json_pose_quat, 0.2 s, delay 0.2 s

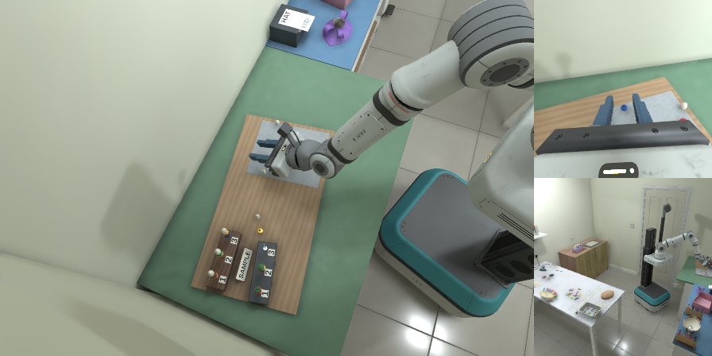R 617 446 69, 81 22 -53, 27 -96 0, 33. Camera 275 721 900, 30 -26 -92, -73 -68 -5
{"arm": {"position": [0.617, 0.446, 0.069], "rotation": [0.064, -0.868, -0.117, -0.478], "gripper": 0.033}}

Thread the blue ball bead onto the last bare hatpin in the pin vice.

{"arm": {"position": [0.624, 0.449, 0.052]}}
